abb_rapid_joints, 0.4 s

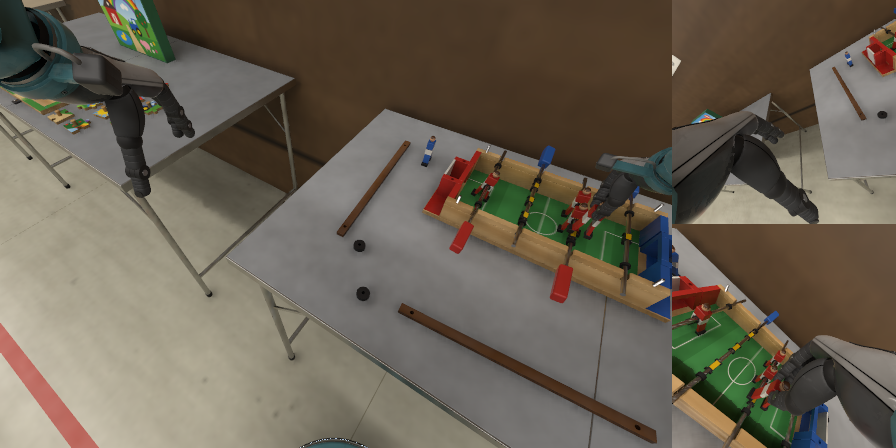R joints 87 68 -86 95 52 -65 66, 572 -446 146, -1 0 -100, 87 -49 -1, 13, tips 15 31 125, 21 58 126, 4 59 125. L joints 86 59 -49 131 71 -103 61, 448 245 319, -3 0 -100, -100 0 3, 96, tips 15 12 123, 21 -106 124, 4 -106 125. Torso joints 267. Base. Camera 160 6 556, 63 5 -77, 8 -100 0
T_ROB_R: MoveAbsJ [86.9,67.6,-85.7,94.5,51.5,-65.3,65.7], vmax, fine, tool0;
T_ROB_R: g_MoveTo 13.0;
T_ROB_R: Set_thumb [14.9,30.9,124.5];
T_ROB_R: Set_index [20.7,58.3,126.0];
T_ROB_R: Set_middle [4.5,59.5,125.5];
T_ROB_L: MoveAbsJ [86.2,58.7,-48.8,131.0,70.6,-102.7,61.4], vmax, fine, tool0;
T_ROB_L: g_MoveTo 96.0;
T_ROB_L: Set_thumb [15.2,12.0,123.1];
T_ROB_L: Set_index [21.2,-105.7,124.2];
T_ROB_L: Set_middle [4.1,-106.2,125.3];
Set_torso [266.8];
Set_base [0.0,0.0,0.0];

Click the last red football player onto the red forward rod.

T_ROB_R: MoveAbsJ [86.0,66.6,-85.6,93.2,51.0,-64.8,68.0], vmax, fine, tool0;
T_ROB_R: g_MoveTo 0.0;
T_ROB_R: Set_thumb [17.1,47.2,119.8];
T_ROB_R: Set_index [20.0,46.4,121.9];
T_ROB_R: Set_middle [4.7,53.9,123.3];
Set_base [0.1,0.0,0.0];
